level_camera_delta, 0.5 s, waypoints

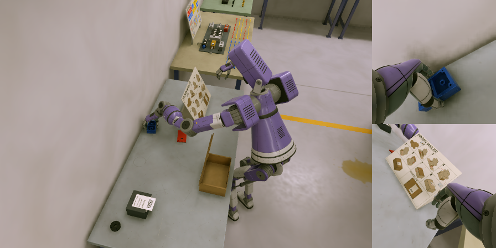R 323 1263 1805, -18 98 0, -95 -17 -25, 43, tips 15 18 124, 21 76 125, 4 76 125, -13 76 122. L -226 1403 1376, 0 99 -11, 100 0 0, 59, tips 15 -8 125, 21 -81 125, 4 -82 125, -13 -82 122. Base. Camera 2202, 1 71 71, 100 -2 0

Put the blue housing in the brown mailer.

R499499499500500500499t501500500i500500500m500501500r500500500 L500470500500500500485t503458490i499524495m500513497r500506499 B500500501
